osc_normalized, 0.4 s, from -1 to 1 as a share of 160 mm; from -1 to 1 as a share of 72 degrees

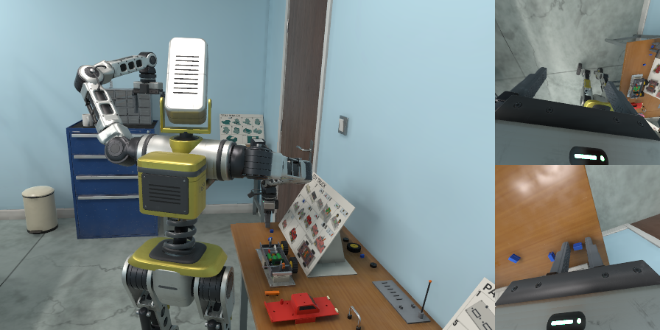R 528 -205 18, 0 0 -100, 98 22 0, 29. L 420 312 518, 0 0 -100, 0 -100 0, 110. Base. Camera -975 -392 721, 94 18 -27, 20 -98 4

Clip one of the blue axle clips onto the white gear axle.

[0.000, 0.001, -0.003, 0.000, 0.000, 0.000, 0.99, 0.000, 0.000, 0.000, 0.000, 0.000, 0.000, -1.00, 0.000, 0.000, 0.000]
